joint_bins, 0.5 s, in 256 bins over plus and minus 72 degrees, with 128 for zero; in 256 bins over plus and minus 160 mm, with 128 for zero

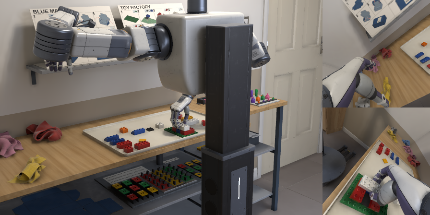R joints 46 60 -81 105 95 -42 -62, 398 -194 52, 1 1 -100, 1 100 1, 26, tips 15 25 124, 23 66 125, 6 66 125, -10 42 56, -22 42 51. L joints 67 106 -51 137 85 -66 37, 379 381 397, 0 0 -100, -100 0 0, 96, tips 15 12 123, 21 -106 124, 4 -106 125, -13 -107 122, -28 -104 102. Torso joints 785. Base. Camera -1052 956 658, 78 -56 -27, -59 -81 -3

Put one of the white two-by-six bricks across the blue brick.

127 127 128 126 128 129 127 29 128 128 128 128 128 128 128 128 128 128 128 128 128 128 128 128 127 128 128 128 128 128 255 128 128 128 128 128 128 128 128 128 128 128 128 128 128 128 128 128 128 128
